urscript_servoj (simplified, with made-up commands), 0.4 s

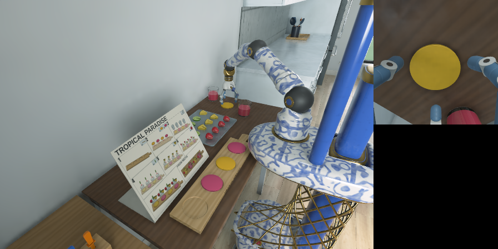R joints 35 58 -6 66 5 56 -56, 526 -368 48, 0 0 -100, 97 26 -1, 98, tips 0 -57 147, 49 29 147, -49 29 146. Torso joints 592. Base. Camera 2 929 691, 48 -71 -52, -84 -54 -4
servoj([0.6131, 1.0167, -0.0994, 1.1465, 0.0941, 0.9825, -0.9777])
rq_move(79)
set_thumb([0.000, -0.057, 0.147])
set_index([0.049, 0.029, 0.147])
set_middle([-0.049, 0.029, 0.146])
set_torso([0.592])
set_base([0.000, 0.000, 0.0000])

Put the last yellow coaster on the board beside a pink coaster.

servoj([0.6210, 1.0684, -0.0923, 1.1481, 0.0977, 0.9207, -0.9838])
rq_move(78)
set_thumb([0.000, -0.058, 0.147])
set_index([0.050, 0.029, 0.147])
set_middle([-0.050, 0.029, 0.146])
set_base([0.000, 0.000, 0.0001])
